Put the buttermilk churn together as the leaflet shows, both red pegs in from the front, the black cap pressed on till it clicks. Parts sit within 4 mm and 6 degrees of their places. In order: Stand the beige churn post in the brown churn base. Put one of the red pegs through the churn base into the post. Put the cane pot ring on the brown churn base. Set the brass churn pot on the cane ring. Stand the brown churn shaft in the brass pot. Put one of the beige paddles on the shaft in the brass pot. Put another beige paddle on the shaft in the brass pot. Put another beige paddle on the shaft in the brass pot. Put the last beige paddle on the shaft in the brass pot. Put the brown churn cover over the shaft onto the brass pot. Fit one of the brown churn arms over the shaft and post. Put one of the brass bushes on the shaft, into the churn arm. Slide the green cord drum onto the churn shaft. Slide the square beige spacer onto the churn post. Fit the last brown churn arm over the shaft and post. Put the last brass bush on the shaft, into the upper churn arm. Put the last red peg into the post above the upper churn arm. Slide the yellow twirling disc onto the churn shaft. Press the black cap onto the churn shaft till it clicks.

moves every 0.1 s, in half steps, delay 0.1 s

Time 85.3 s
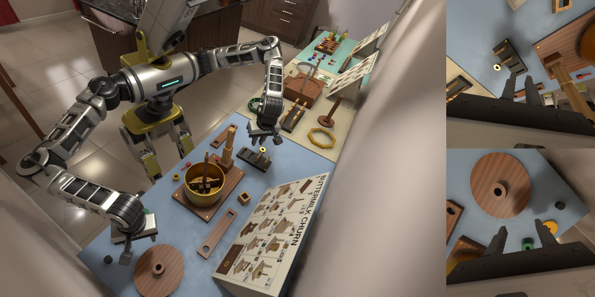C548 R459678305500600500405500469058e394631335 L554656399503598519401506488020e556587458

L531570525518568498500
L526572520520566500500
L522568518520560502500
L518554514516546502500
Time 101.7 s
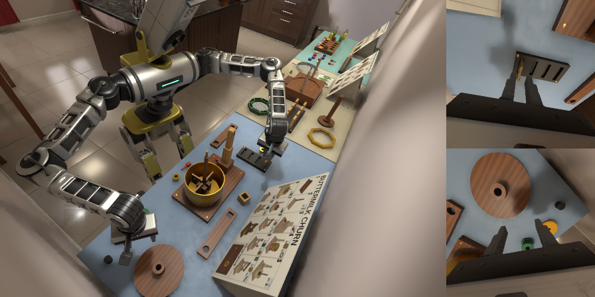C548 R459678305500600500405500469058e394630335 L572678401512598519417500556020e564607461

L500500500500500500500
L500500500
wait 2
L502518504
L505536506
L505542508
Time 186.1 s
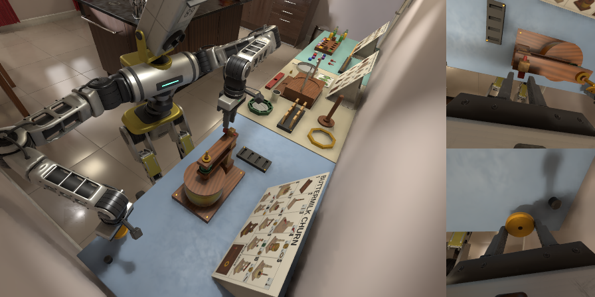C548 R435687318481598507468500405057e380615339 L521630397501600500445500417030e552577462

R567434544e543478484 L533442547
R575430549e555468483 L537446551500500500506
R579426550 L528456541
R579424550 L519468528
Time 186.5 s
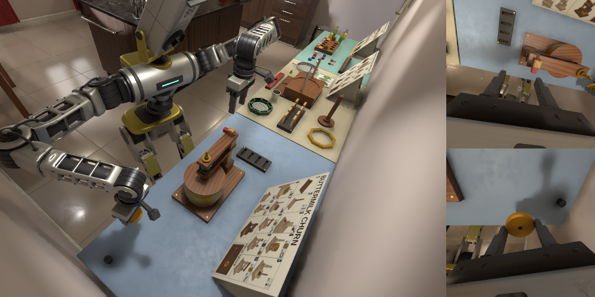C548 R449672327481598506468500405057e389610336 L528617407501600499445500417060e553575474

R579426550 L510486515
R579424550 L505496506
R580424552
R580426552
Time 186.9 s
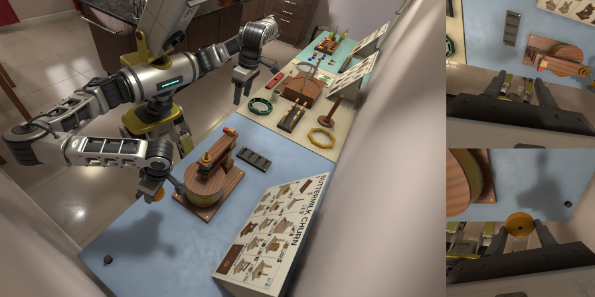C548 R466655338480598506468500405057e404602334 L530613411501600499445500417060e554574477

R579426550
R579424550e583442526
R580424552e580432538
R577426551e577434547
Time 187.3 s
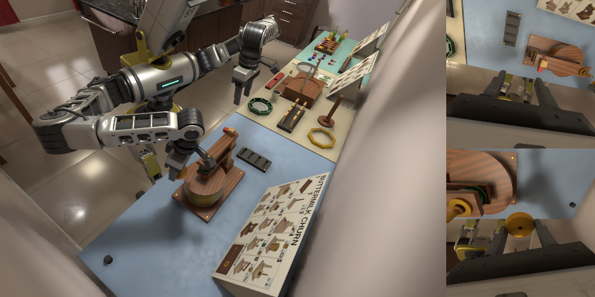C548 R483639349480598507468500405057e423592337 L530613411501600499445500417060e554574477

R569436545e569444549
R558448536e558460542
R543470528
R530494519
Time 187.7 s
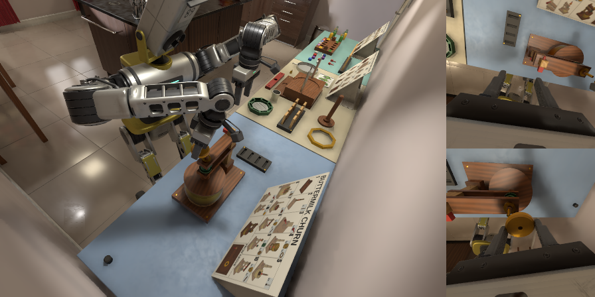C548 R498625359480598507468500405057e438580347 L531613411501600499445500417060e554574477

R515518509
R506530501
R500522500
hold
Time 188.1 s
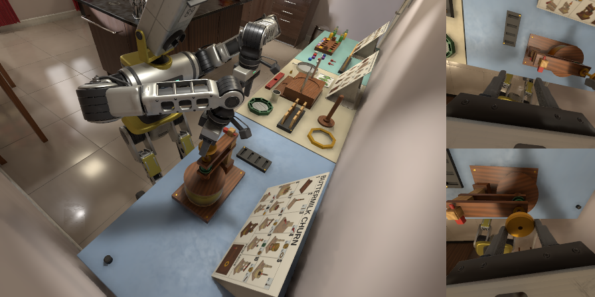C548 R502627362480598507468500405057e442581349 L530613411501600499445500417060e554574477

hold
hold
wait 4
R500502500
R498504500
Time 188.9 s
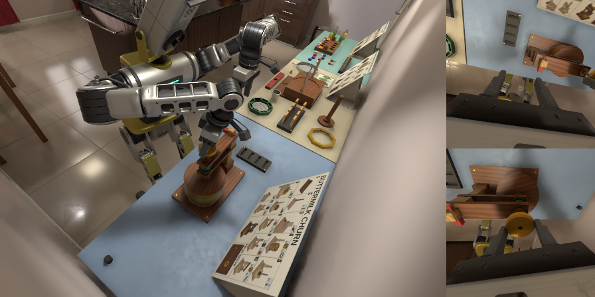C548 R502628362480598507468500405057e442581348 L530613411501600499445500417060e554574477

R498504500
R500506500
R500508500
R500510500
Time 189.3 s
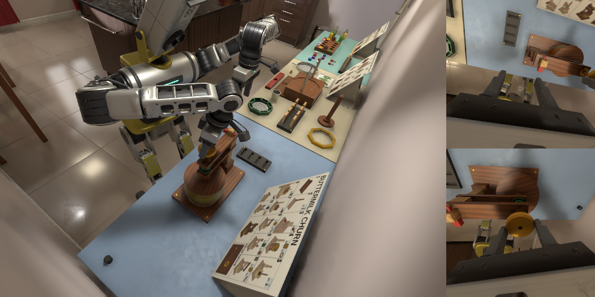C548 R502629362480598507468500405057e442582348 L530613411501600499445500417060e554574477

R500510500
R500510500
R500510500
R500510500
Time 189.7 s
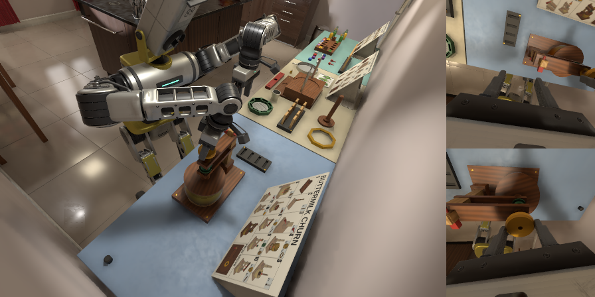C548 R502631362480598507468500405057e441582347 L530613411501600499445500417060e554574477

R500510500
R500510500
R500512500
R500512500
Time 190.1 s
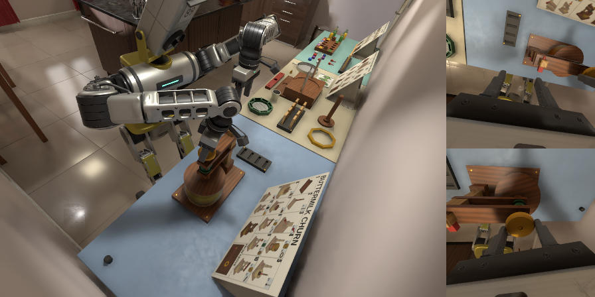C548 R502633362480598507468500405057e441583347 L530613411501600499445500417060e554574477

R500510500
R500510500
R500510498
R500508498
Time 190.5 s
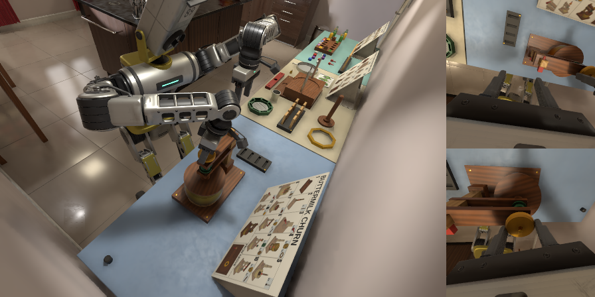C548 R502636362480598507468500405057e441584346 L530613411501600499445500417060e554574477

hold
hold
R500502500
R500500500500500500515
R500500500500500500514
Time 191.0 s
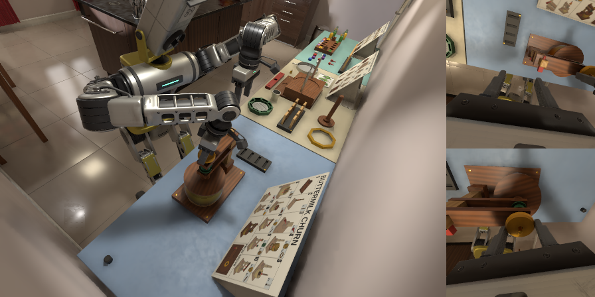C548 R502636362481598507468500405057e441585346 L530613411501600499445500417060e554574477

hold
hold
R502496500
R506476499
R508456497
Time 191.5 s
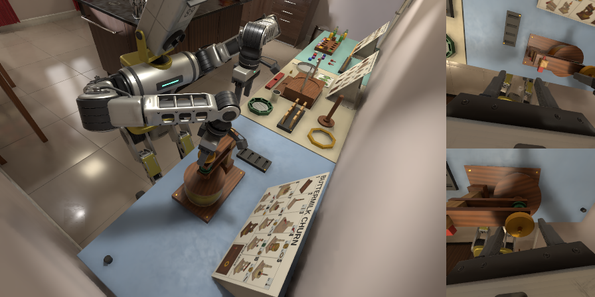C548 R502636362480598507468500405071e441585346 L530613411501600499445500417060e554574477

R501450488
R488456477500502500500
R471476467500504500500
R456500458500504500500
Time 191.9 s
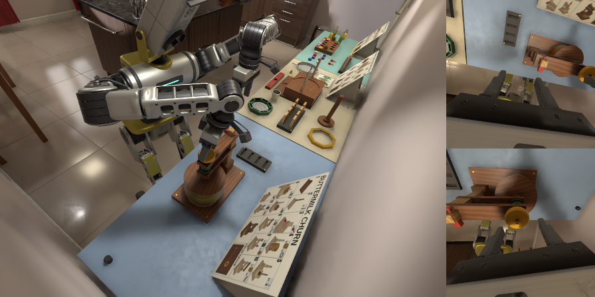C548 R502626359481598507467500406071e441582348 L531613411501600499445500417060e554574477

R436516442500504500500
R423522429500506500500e421512470
R412526422500508502500
R410526421500508502500
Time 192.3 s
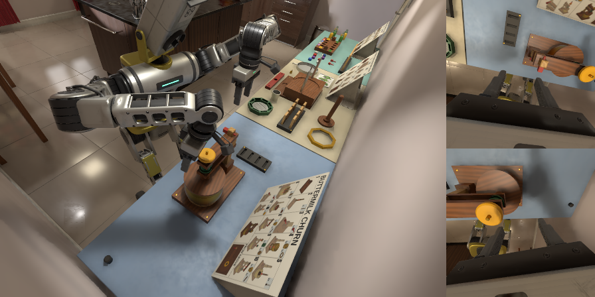C548 R489628347481598508463500407071e428583342 L530613411501600499445500417060e554574477

R410528419500508500500
R412532420498508500497
R414544424498508500500
R421558429500508502494e435536494
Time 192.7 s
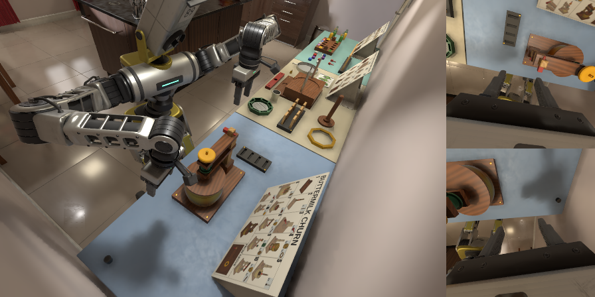C548 R470635330482598509458500409068e409590337 L530613411501600499445500417060e554574477

R427574435500508502500e443536498
R434586440500508500495e450538499
R440594446500506500500
R443596449500506500494
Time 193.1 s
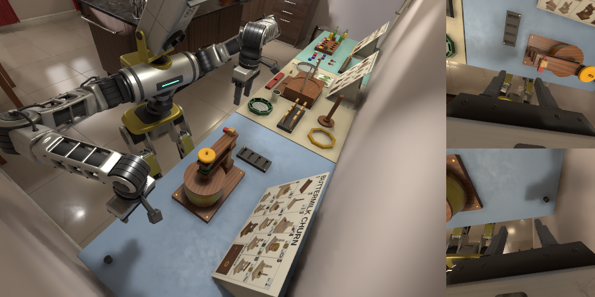C548 R453650315482598510452500412057e396598336 L530613411501600499445500417060e554574477

R445598449498508500500
R445598449498508500495
R447594453500506500500
R449586457500506500500
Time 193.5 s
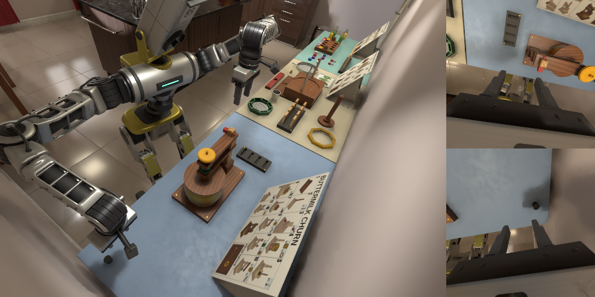C548 R441671304482598511448500415046e390607336 L530613411501600499445500417060e554574477

R460566466498506500500
R474544476
R489520487
R498506496500500500503
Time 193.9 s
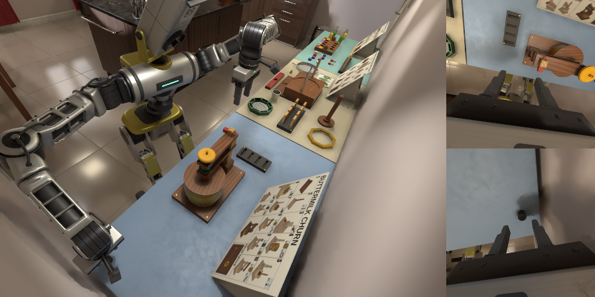C548 R433686297483598512445500417046e390613336 L530613411501600499445500417060e554574477

R502500500500500500503
R500500502500500500494
hold
hold
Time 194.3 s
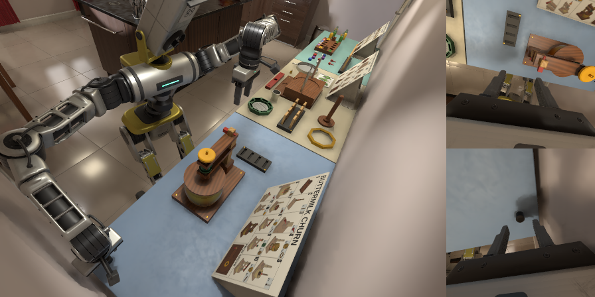C548 R432687296483598512444500417043e390613336 L530613411501600499445500417060e554574477

hold
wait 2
R498518500
R494536503
R492542505
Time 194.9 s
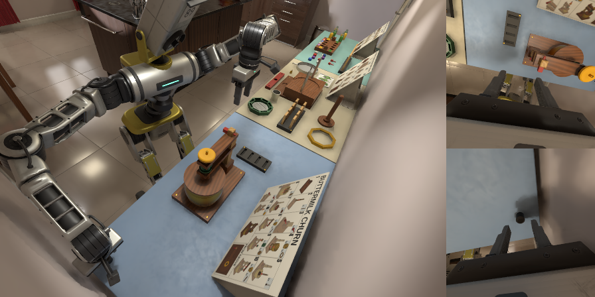C548 R432690296483598512444500417043e390613336 L530613411501600499445500417060e554574477

R494538505
R494534505e504502500
R494530505e502502500
R498516502
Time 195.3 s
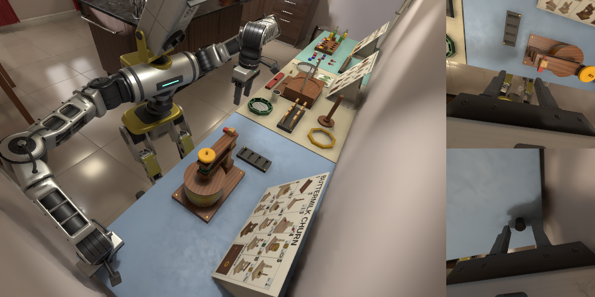C548 R430698297482598512444500417043e390616335 L530613411501600499445500417060e554574477

R498506500500502500460
R500500498500502500460
R500500500500500500464
hold
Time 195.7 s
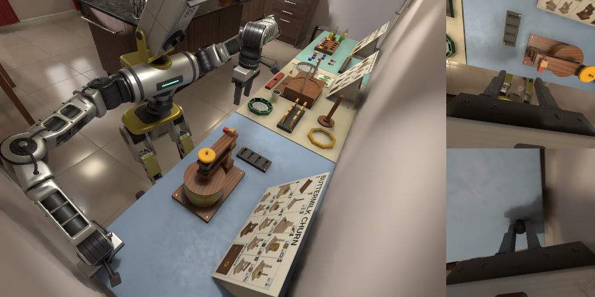C548 R430699297482598512444500417021e391616335 L530613411501600499445500417060e554574477

R500494500
R500474500
R502454502
R509440507
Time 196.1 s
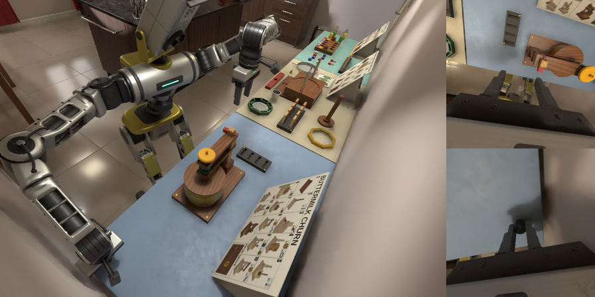C548 R430695297483598512444500417021e390615335 L530613411501600499445500417060e554574477

R518434514
R531438527
R544444542
R560442554
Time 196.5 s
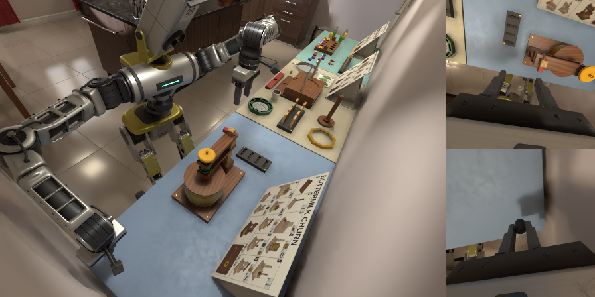C548 R435682302483598511444500417021e388612336 L530613411501600499445500417060e554574477

R570436561e526470495
R575432565e534466495
R575432567e540468494
R575434567e544466496
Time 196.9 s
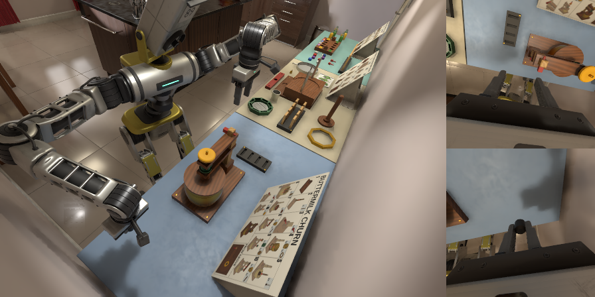C548 R450668315482598511444499417021e392606336 L530613411501600499445500417060e554574477

R575434565
R575432565
R575432567
R575432567
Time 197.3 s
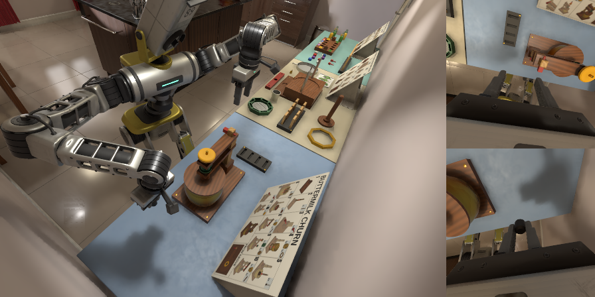C548 R466653330482598511444499417021e403598335 L530613411501600500445500417060e554574477

R575432565
R575432565e570456519
R575432567e571456525
R575432567e573458531
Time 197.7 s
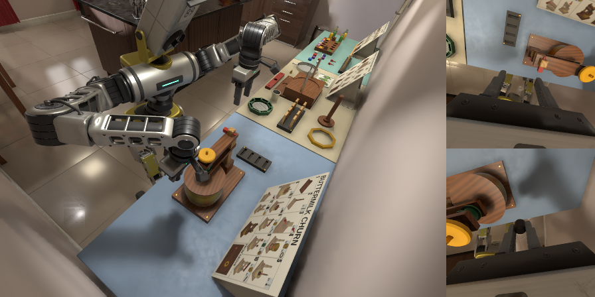C548 R483638344482598511444499417021e418590338 L530613411501600500445500417060e554574477

R573436565
R564442558
R553454547
R540474534
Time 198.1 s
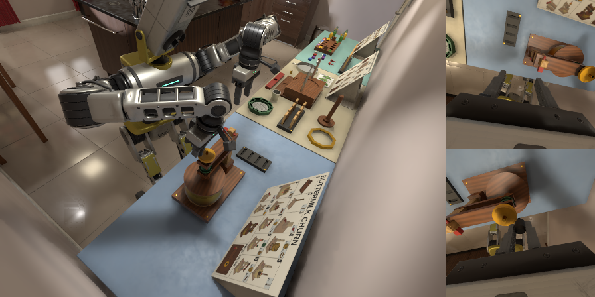C548 R497625358482598511444499417021e434582345 L531613411501600499445500417060e554574477

R528498523
R513520513
R504530504
R500522498
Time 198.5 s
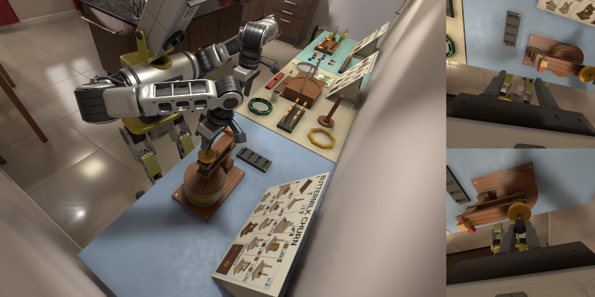C548 R502626362482598511444499417021e441581348 L531613411501600499445500417060e554574477

hold
hold
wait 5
R500502502
R498504502
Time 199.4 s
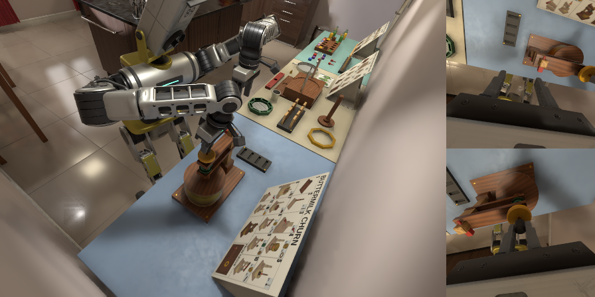C548 R502627362482598512444500417021e441582348 L530613411501600499445500417060e554574477

R498504502
R500506500
R502508500
R500510500
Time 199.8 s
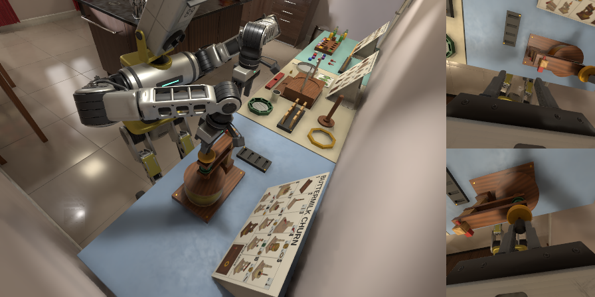C548 R502629362482598512444500417021e440582347 L530613411501600499445500417060e554574477

R500510500
R500510500
R500510500
R500510500
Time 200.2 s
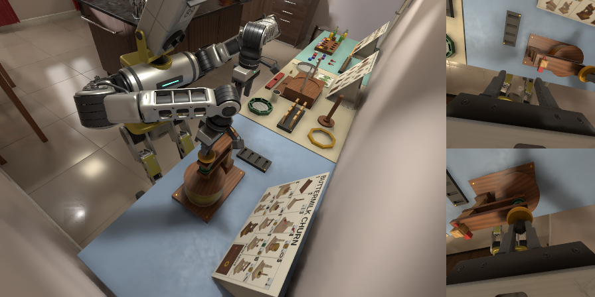C548 R502631362482598512444500417021e441583347 L530613411501600499445500417060e554574477

R500510500
R500510500
R500510500
R500514500
